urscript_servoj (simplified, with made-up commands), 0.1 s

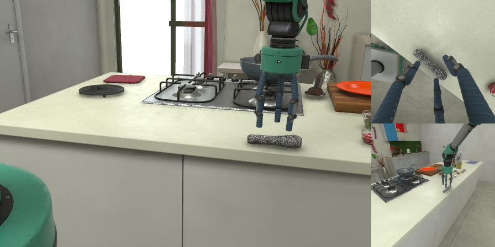R joints -36 31 26 74 0 49 69, 689 472 64, -1 0 -100, 55 83 0, 73. Torso joints 152. Camera 232 -411 366, 22 93 -30, 97 -23 1
servoj([-0.6203, 0.5476, 0.4586, 1.2888, 0.0031, 0.8516, 1.2057])
rq_move(110)
set_torso([0.152])

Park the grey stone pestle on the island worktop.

servoj([-0.6179, 0.5456, 0.4607, 1.2907, 0.0040, 0.8416, 1.2050])
rq_move(76)
